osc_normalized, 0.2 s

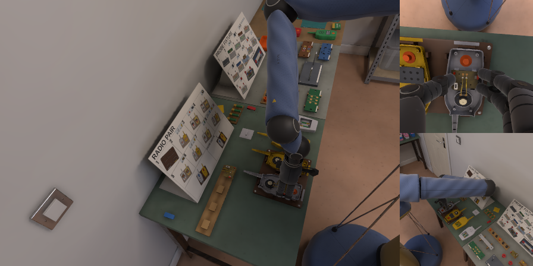R 455 -105 50, 0 0 -100, 18 98 0, 39, tips 0 -32 176, 15 30 178, -15 30 178. Base. Camera 541 371 979, 26 -57 -78, -96 -24 -15

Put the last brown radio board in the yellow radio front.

[0.101, -0.020, 0.101, 0.000, 0.000, 0.000, 0.45, 0.000, -0.008, 0.000, 0.000, 0.000, 0.000, 0.000, 0.011, 0.000, 0.000, 0.000, 0.000]
